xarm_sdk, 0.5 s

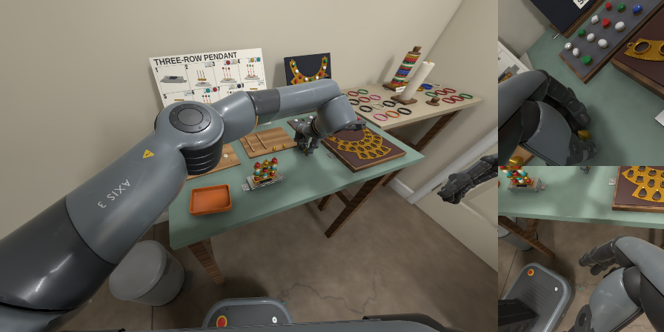R 265 -435 1015, -60 47 -65, 79 25 -56, 96, tips 17 -13 122, 29 106 123, 6 107 125, -18 107 121. L 596 -231 867, 0 0 -100, -99 -14 0, 18, tips 17 -30 124, 25 -64 124, 6 -64 125, -13 -40 67. Base. Head -2 46. Camera 130 -3 1267, 69 -2 -72, -4 -100 0
right.set_servo_cartesian([264.8, -434.7, 1014.8, -139.3, -31.3, 83.4])
right.set_gripper_position(850)
right.move_thumb(16.9, -12.7, 121.9)
right.move_index(29.1, 106.0, 123.5)
right.move_middle(5.6, 107.0, 124.6)
right.move_ring(-18.0, 106.8, 121.1)
left.set_servo_cartesian([595.6, -231.4, 866.5, -179.7, -0.1, -81.7])
left.set_gripper_position(158)
left.move_thumb(16.6, -29.8, 123.6)
left.move_index(25.1, -63.9, 124.4)
left.move_middle(5.6, -64.3, 124.9)
left.move_ring(-13.1, -40.0, 66.9)
base.move(0.0, 0.0, 0.0)
head.move(-2.1, 46.1)

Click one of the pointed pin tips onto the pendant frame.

right.set_servo_cartesian([265.1, -434.6, 1014.6, -139.2, -31.3, 83.4])
left.set_servo_cartesian([595.9, -230.6, 863.3, -179.7, 0.0, -81.7])
left.set_gripper_position(97)
left.move_thumb(16.8, -34.9, 123.6)
left.move_index(25.0, -59.9, 124.4)
left.move_middle(5.6, -58.3, 124.9)
left.move_ring(-13.3, -40.1, 66.4)
